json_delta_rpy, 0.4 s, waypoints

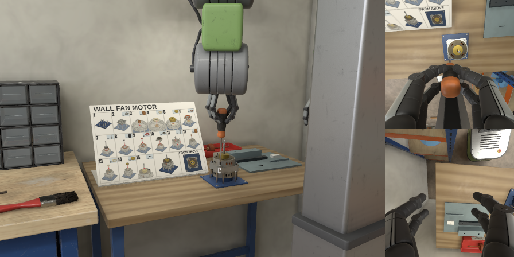R 380 -508 208, 0 1 -100, 5 100 1, 90, tips 18 -53 146, 18 53 147, -18 53 147, -18 -53 147. L 472 -103 235, 0 0 -100, -24 -97 0, 7, tips 19 13 145, 18 -11 146, -18 -10 145, -18 12 146. Base. Camera -458 600 423, 83 -52 -19, -53 -85 1

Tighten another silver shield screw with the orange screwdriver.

{"right": {"position": {"x": 0.0, "y": -0.1, "z": -0.1}, "thumb": {"thumb_x": 0.4, "thumb_y": 0.3, "thumb_z": 0.0}, "index": {"index_x": 0.0, "index_y": 0.2, "index_z": -0.1}, "middle": {"middle_x": 0.0, "middle_y": 0.9, "middle_z": -0.2}, "ring": {"ring_x": 0.0, "ring_y": -0.2, "ring_z": -0.2}}, "left": {"position": {"x": 0.0, "y": 0.0, "z": 2.0}, "rotation": {"roll": 0.1, "pitch": 0.0, "yaw": -38.0}, "grip": 0.00, "thumb": {"thumb_x": -1.0, "thumb_y": -10.1, "thumb_z": -4.5}, "index": {"index_x": 4.0, "index_y": 17.1, "index_z": -8.1}, "middle": {"middle_x": 4.0, "middle_y": 16.0, "middle_z": -7.1}, "ring": {"ring_x": 4.0, "ring_y": -21.0, "ring_z": -10.0}}, "base": {"forward": 0.2, "left": -0.1, "turn_left": 0.0}}
